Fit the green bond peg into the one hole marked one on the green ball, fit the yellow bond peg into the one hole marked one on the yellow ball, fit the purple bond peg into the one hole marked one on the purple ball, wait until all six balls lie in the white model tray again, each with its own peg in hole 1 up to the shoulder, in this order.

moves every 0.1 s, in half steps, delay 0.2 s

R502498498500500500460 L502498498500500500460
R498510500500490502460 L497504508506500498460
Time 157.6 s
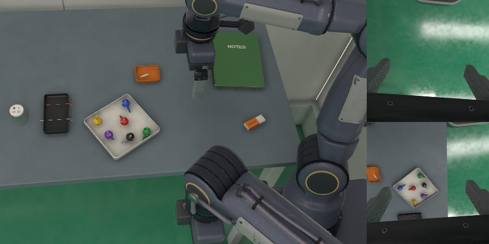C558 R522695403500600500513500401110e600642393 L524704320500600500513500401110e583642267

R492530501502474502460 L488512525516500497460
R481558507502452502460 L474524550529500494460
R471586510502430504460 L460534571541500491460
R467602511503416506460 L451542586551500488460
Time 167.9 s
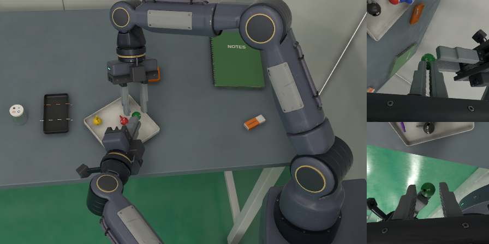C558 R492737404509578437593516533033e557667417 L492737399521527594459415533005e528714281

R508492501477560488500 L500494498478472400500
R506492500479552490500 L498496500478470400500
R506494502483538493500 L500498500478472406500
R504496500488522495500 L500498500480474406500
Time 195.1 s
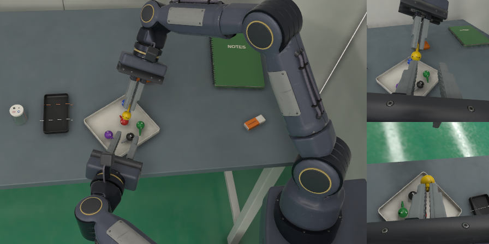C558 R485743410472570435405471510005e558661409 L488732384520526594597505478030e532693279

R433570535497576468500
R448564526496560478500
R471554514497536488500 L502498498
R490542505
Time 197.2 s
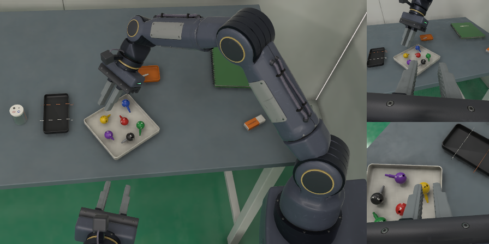C558 R470758422458579455426499567015e546669408 L486722348511527596599508486030e540678252

R507494483552432530500
R508494481558422531500
R510496481558418529500
R508496481558414527500
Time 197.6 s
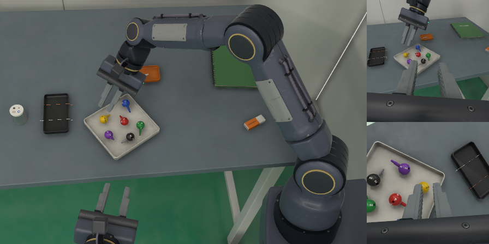C558 R471756419460584463410469529015e550664405 L486722348511528595599508486030e540677251

R509496483556414523500
R510496481557414519500
R508496479555412517500
R508498481553410512500
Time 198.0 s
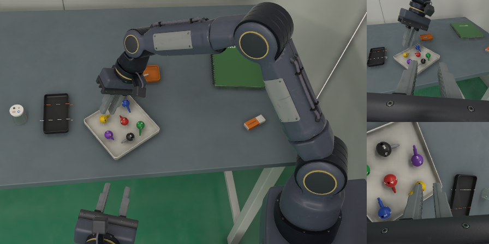C558 R472756415463589475420456459015e553660403 L486722348512528595599508486030e540677251

R507498483553410508500
R509498483552410506500
R510496481552408504500
R510498481550408500500
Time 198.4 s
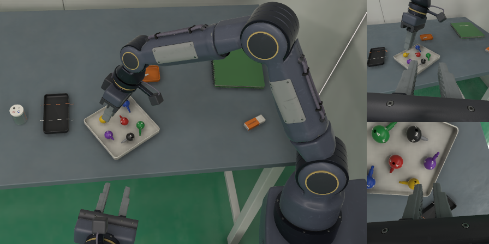C558 R473756412467594488468477408015e555657400 L486722348512528595599508486030e540677251

R510498479548406496500
R510500481547406492500
R509500483545408490500
R510500481545406486500
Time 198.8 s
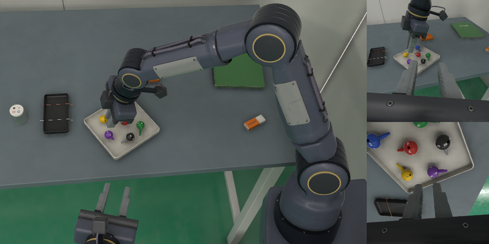C558 R475756408471596501533511406015e556655397 L486722348512528595599508486030e540677251

R509500483543406483500
R510500481542408479500
R510502481540406475500
R510502481538408473500
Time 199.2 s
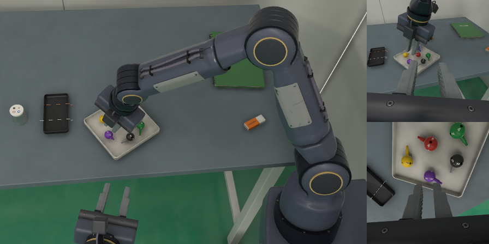C558 R476756405477596514585527454015e555655395 L486722348511528595599508486030e540677251

R509502483536408471500
R510502481535410469500
R508504481535412465500
R507506485527430470500
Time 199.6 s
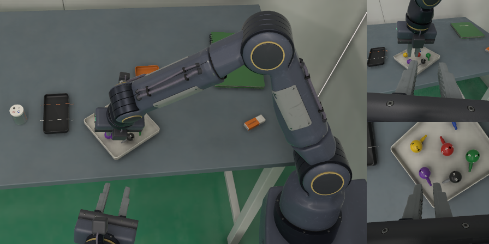C558 R478757401482595527597512523015e552655392 L486722348511528595599508486030e540677251

R505504490518450477500
R506504497509472489500
R502500496504490496500
R502498498
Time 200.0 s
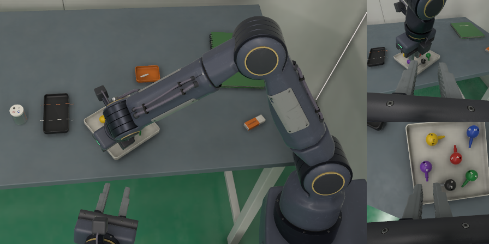C558 R479758398486593535576487563015e549657391 L486722348511528595599508486030e540677251

hold
hold
hold
R502506502
R500514506
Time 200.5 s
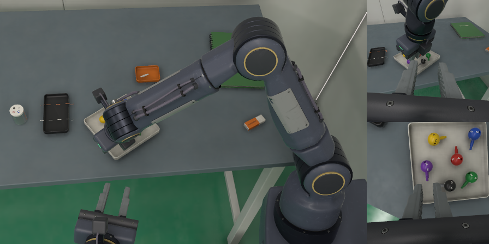C558 R479758398486592536575486564015e549657390 L486722348511528595599508486030e540677251

R497526510
R497530512
R497530512
R497524510
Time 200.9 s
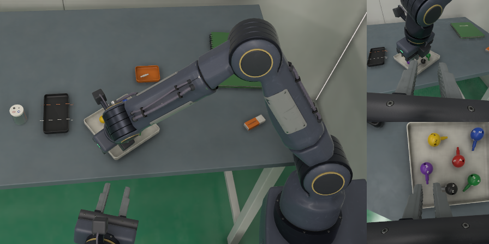C558 R478762400486592536575486564015e547658390 L486722348511528595599508486030e540677251

R500518506
R500512504
hold
hold
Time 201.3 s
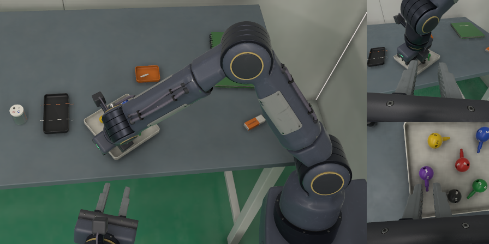C558 R477767402486592536575486564015e544661391 L486722348511528595599508486030e540677251

hold
R502498498500500500485
hold
hold
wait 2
